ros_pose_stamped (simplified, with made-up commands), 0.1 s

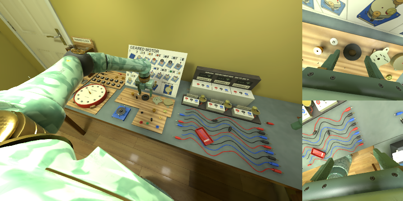R 519 -356 232, 0 0 -100, 0 -100 0, 110. L 565 322 39, 0 0 -100, 17 -98 0, 70. Base. Camera 148 39 531, 58 33 -74, 49 -87 0
right_pose: {position: {x: 0.5188, y: -0.3556, z: 0.2323}, orientation: {x: -1.000, y: 0.000, z: 0.000, w: 0.000}}
right_gripper: {position: 0.1100}
left_pose: {position: {x: 0.5650, y: 0.3221, z: 0.0392}, orientation: {x: -0.996, y: -0.087, z: 0.000, w: 0.001}}
left_gripper: {position: 0.0695}
base: {forward: 0.0000, left: 0.0000, turn_left: 0.000}

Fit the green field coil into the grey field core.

right_pose: {position: {x: 0.5187, y: -0.3554, z: 0.2322}, orientation: {x: -1.000, y: 0.000, z: 0.000, w: 0.000}}
left_pose: {position: {x: 0.5641, y: 0.3224, z: 0.0226}, orientation: {x: -0.996, y: -0.087, z: 0.000, w: 0.001}}
base: {forward: 0.0001, left: 0.0000, turn_left: 0.000}
